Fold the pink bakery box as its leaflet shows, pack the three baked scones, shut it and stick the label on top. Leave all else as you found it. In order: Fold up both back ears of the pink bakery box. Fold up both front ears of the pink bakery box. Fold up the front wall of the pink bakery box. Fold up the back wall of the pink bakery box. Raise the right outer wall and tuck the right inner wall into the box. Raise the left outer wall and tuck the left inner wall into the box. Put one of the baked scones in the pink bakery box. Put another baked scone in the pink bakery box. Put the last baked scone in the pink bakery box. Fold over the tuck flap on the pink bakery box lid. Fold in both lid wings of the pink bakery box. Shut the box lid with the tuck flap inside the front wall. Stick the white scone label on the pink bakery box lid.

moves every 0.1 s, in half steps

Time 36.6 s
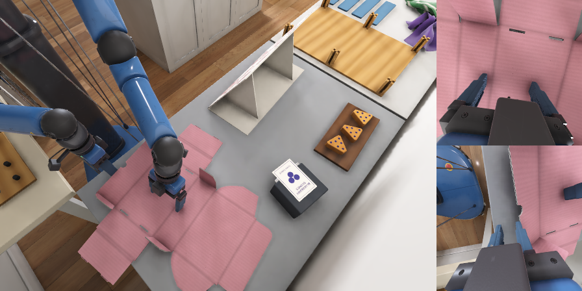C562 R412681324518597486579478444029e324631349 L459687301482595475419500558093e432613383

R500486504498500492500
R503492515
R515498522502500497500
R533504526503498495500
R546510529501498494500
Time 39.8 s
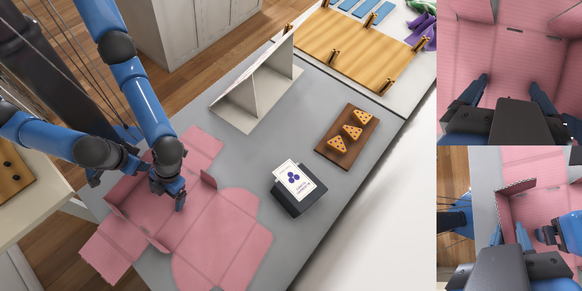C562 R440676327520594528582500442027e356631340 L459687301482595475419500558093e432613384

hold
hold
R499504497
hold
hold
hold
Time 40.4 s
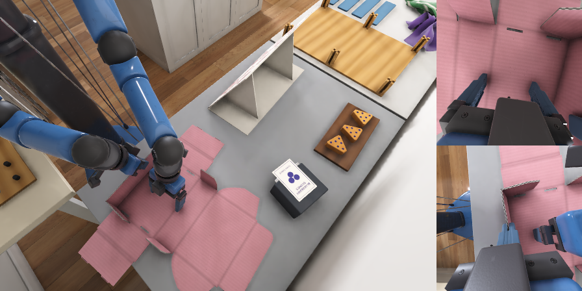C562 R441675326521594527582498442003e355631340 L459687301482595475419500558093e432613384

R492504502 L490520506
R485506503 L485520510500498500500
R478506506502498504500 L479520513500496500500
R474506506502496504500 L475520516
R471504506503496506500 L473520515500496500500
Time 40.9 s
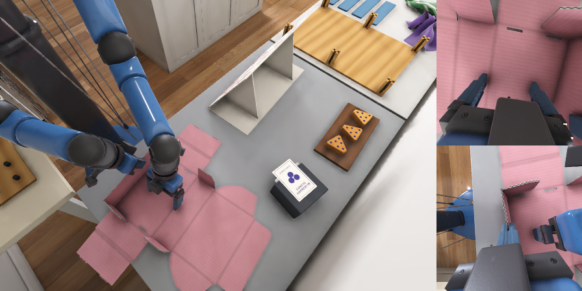C562 R438675327521594527583497444003e352632341 L457687303482595474418500557093e430616386

R473506507503496506500 L473520515501494498500
R478506506 L477520512
R482506503502498504500 L482518508503498499500
R487506502 L493510500504498498500
L504500493507498495500
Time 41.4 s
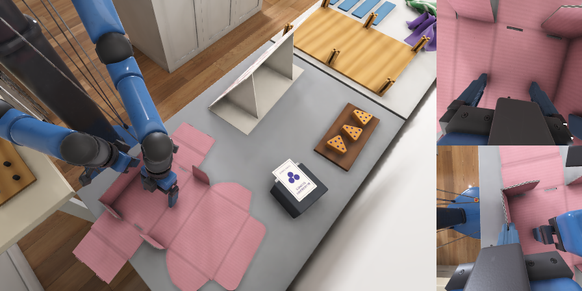C562 R434675328520594527584498445003e349632342 L453687304484595475416500555094e427618388

L517488487510498494500
R496506500 L527476485511498493500
L541476496512500491500
L555480509514500492500
L565484519514500492500
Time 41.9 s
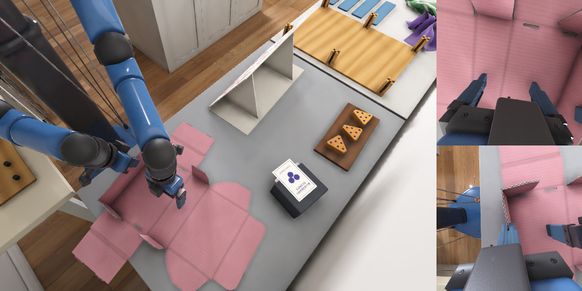C562 R434675328520594528584498446002e349632342 L462682303491599487416500554094e432611381

L568488525515500490500
L566492538515500490500
L562496549514500492500
L551496552510500494500
L538496550507500495500
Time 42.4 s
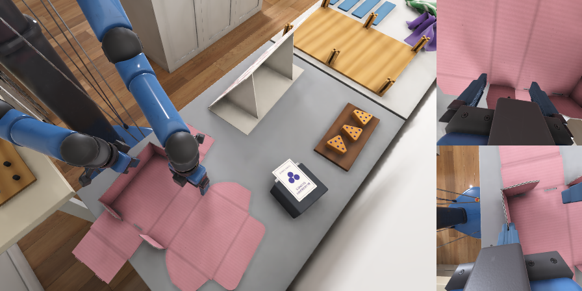C562 R434675328520594528584499446002e349632342 L480680314499600499416499554094e438608381

L529496542
L519496532
L510498515
L502500504
hold
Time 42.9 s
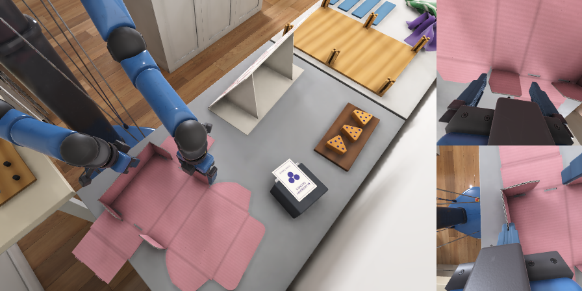C562 R434675328520594528584499446002e349632342 L484679321500600500416500554094e439611385

hold
L495500501
L490500501
L485500503
L483498506
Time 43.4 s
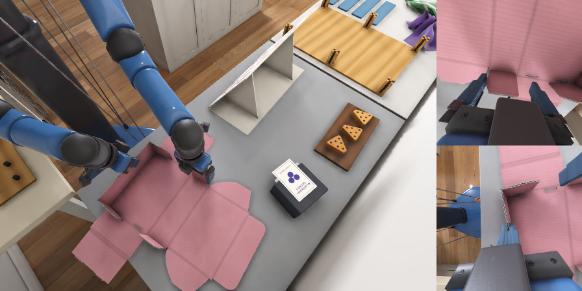C562 R433675328519594528584499446002e349632342 L482679321500600500416500554094e437613386

L481492510
R500506500501504503500 L479486513
L476482518
R500506500500506500500 L472480521
L466482522
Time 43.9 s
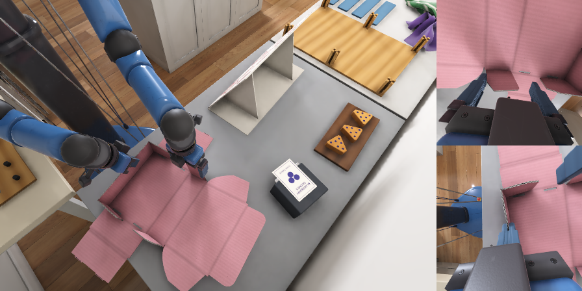C562 R433675328518594529584501446003e350632342 L478674324502600499416502554094e433617391

L464486523502502504500
L460492525
R503506499 L458496524
L458502524
L460506525
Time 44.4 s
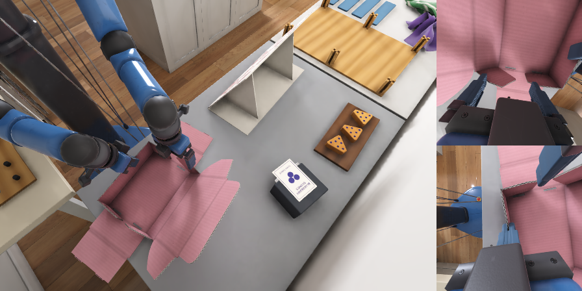C562 R433675328518594529584500446002e350632342 L468669330502600498416503555094e427622397

L461512524
L463518520
L467520518
L472522516
L480520511
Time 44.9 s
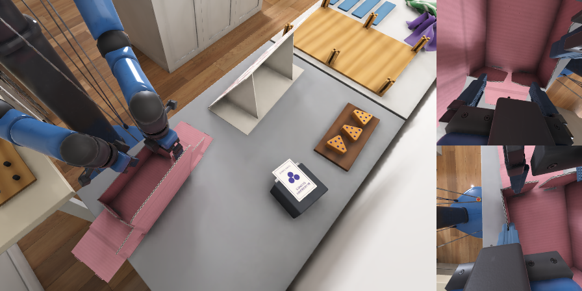C562 R433675328518594529584500446002e350632342 L460671334502600499416503555094e421626403

L486518508
L492516507
hold
hold
R504506498500506500511 L495516504502500504483
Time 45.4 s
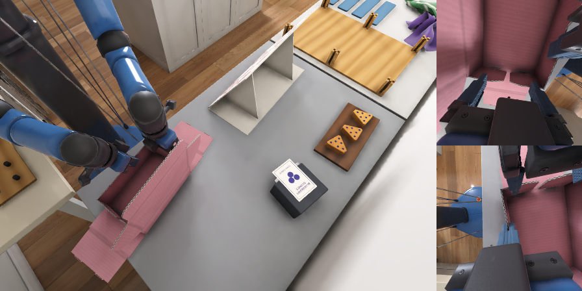C562 R433675328518594529584500446002e349632342 L459671335502600499416502555093e421626404

L498518503
L501518503
R504504498 L504520500
L505522499
L508518498
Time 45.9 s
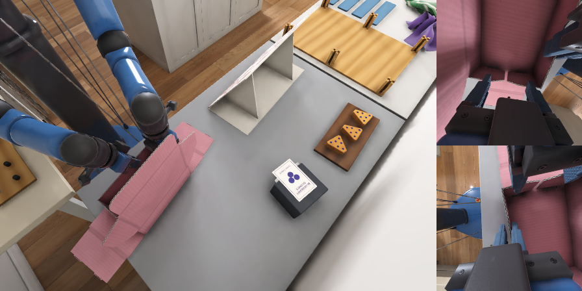C562 R433676328519594528583500444014e349632342 L459672335499600500417499555076e421626403

hold
hold
R498486492499498502503
R491468483495498504500
R486456471493498505500
R478456458492496507500
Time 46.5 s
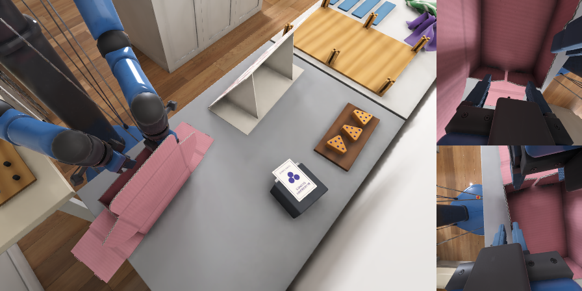C562 R431670325517595525583500445017e350632342 L459672335499600500417499555076e421626403

R464464431487498506500
R453476406483500506500
R449486392480500507500
R456494385480500507500
R468502380483500509500
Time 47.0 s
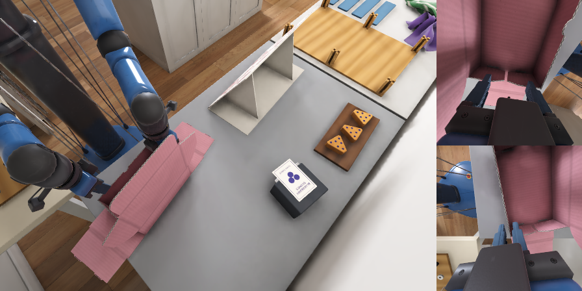C562 R419663303512599512584496446017e351632339 L459672335499600500417500555076e421626403

R476510378487500511500
R477516376490500513500
R477522376492500514500
R477530376494500510500
R476538380494500506500 L507518500
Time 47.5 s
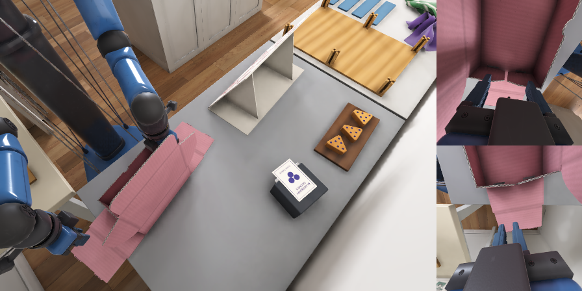C562 R410667267501600503584500446017e359628325 L459672335499600500417499555076e421626403

R478544398 L507520500
R482546423496500502500 L507522500
R490548453 L505524499
R496548475497500501500 L507526500
R500544488 L507528500
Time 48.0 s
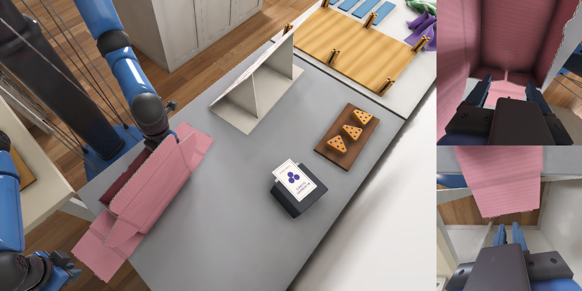C562 R404679249500600500584500446017e361625316 L459672335499600500417499555076e422626403

R501540494 L507530500
R505538496
R508536498
R510526503
R510516506
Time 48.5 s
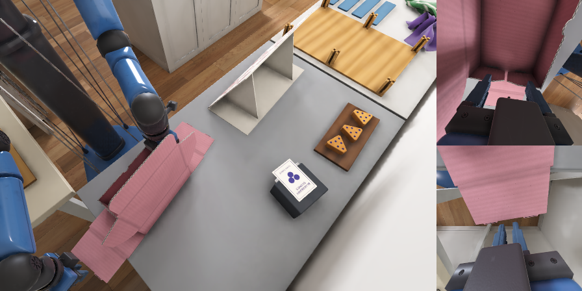C562 R404688250500600500584500446017e361625316 L459672335499600500417499555076e422626403

R511510509
R513506510
R511504509
R513504510
R512504511
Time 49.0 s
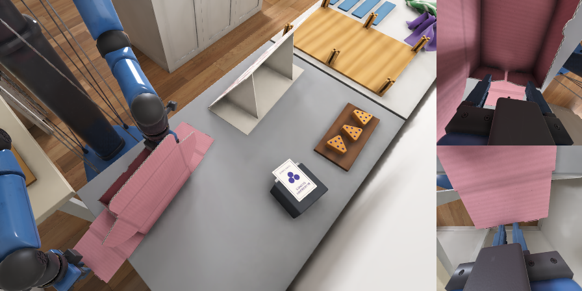C562 R405689251500600499584500446017e361626317 L459672335499600501416499555076e422626403

hold
hold
R511502509
R509500505 L503530499
R509496505505500499500
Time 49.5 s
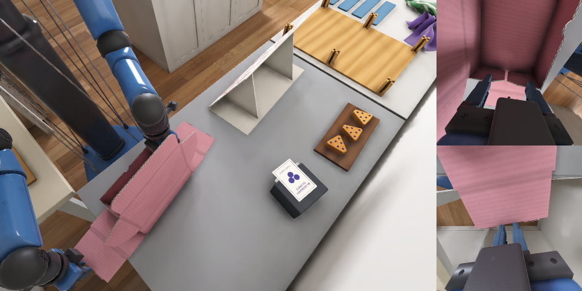C562 R406689251499600498584500446017e361626318 L460672335500600501417499555075e422626403

R509490505
R509486508506500497500
R511486509510500494500
R512486511516500493500
R514486512518500489500
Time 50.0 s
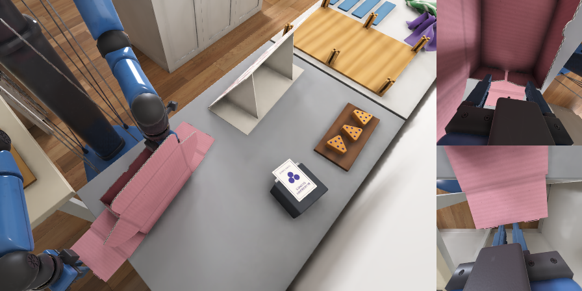C562 R406684252503600504584500445017e361625316 L460672335500600501417500555075e422626403

R516486516520500489500
R517486519521498487500
R519490523521498487500
R520492525519500490500
R520494525516500493500
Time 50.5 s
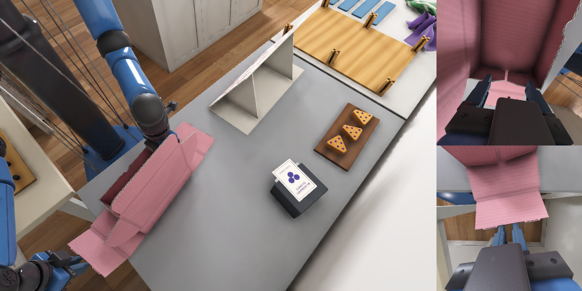C562 R409679255513597520584500445017e361624312 L460672335500600501417500555075e422626403

R518494522512500495500
R517496519506500497500
R516498516504500498500
R513500514
R512502511
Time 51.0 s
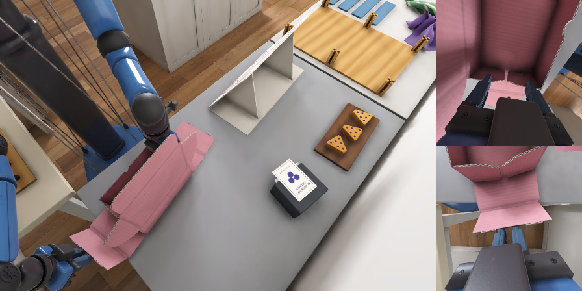C562 R412677260517595525584500445017e361624314 L460672335500600500417499555075e422626403

hold
R506504501
hold
hold
R507504504502500501540
R511506509502500501540
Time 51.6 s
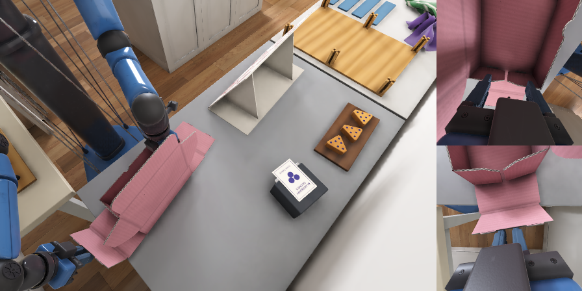C562 R413677261517595525584500445017e361625314 L460672335500600500417499555075e422626403

R515508513500500500540
R517508514500500500540
R515512513500500500540
R513514510499500502540
R510518506496500502500
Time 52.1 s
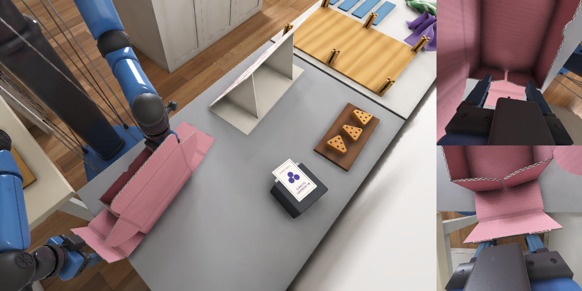C562 R415679265516596525584500445057e361625316 L459672335499600501417499555076e422626403

R508520502496500502500
R508516502495500504500
R508508502495500504500
R509496505
R509484508
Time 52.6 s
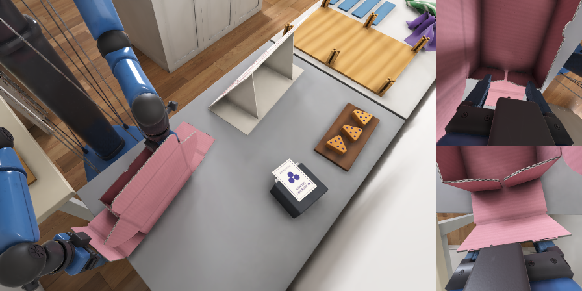C562 R416681266514597521584500446080e362626318 L459672335499600501417499555076e422626403

R511478509500500500500
R514474512499500502500
R518472517495500504500
R519472520493500505500
R523474525493500505500
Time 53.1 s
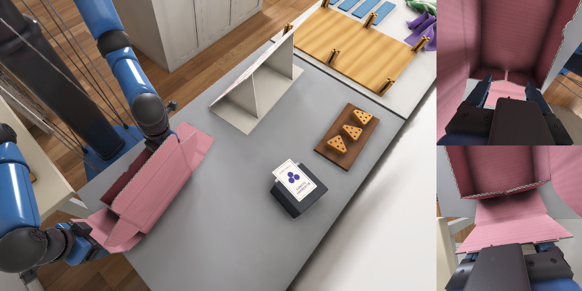C562 R418675270512598518584500446080e362627321 L460672335500600500417500555075e422626403

R524478530492500507500
R527482534489500507500
R528484535488500509500
R530490536488500509500
R529496538488500509500
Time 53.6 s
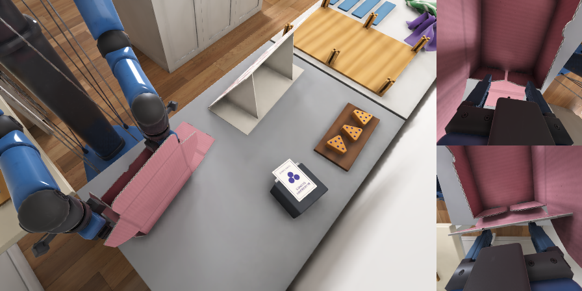C562 R425668280504600505584500446080e364628327 L460672335500600500417500555075e422626403

R527502537491500508500
R528506535493500505500
R531510539
R530512540
R526514531
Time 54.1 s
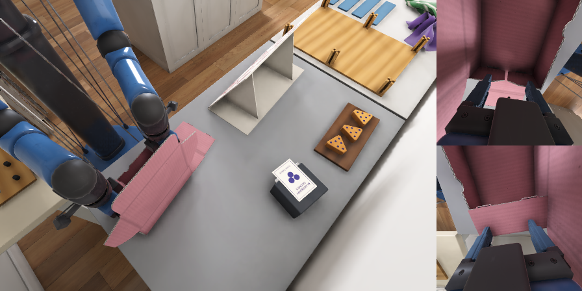C562 R431668290500600499584500446080e366628331 L460672335500600500417500555075e422626403

R519518523499502502500
R514524512
R510534506497500501500
R508542502496500502500
R504546500495500504500
